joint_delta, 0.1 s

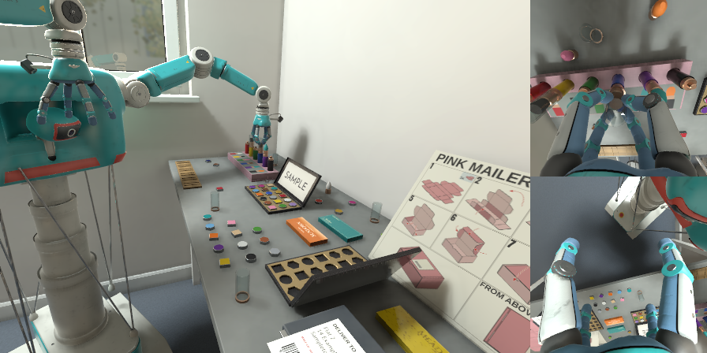R joints 111 26 -63 105 112 -95 16, 288 26 306, 0 0 -100, 0 100 0, 126, tips 0 -73 123, 72 0 123, 0 72 123, -72 0 123. L joints 3 116 -45 71 -48 64 -30, 238 761 135, -4 1 -100, 99 17 -4, 19, tips 0 14 122, 19 0 122, 0 -18 123, -14 0 122. Torso joints 387. Base. Camera 1032 -212 402, -58 74 -33, 78 63 4

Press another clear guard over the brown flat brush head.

R500499500499500500500500 L497478502497487494504485t500478486i463496470m502537470r530496479 B500500500
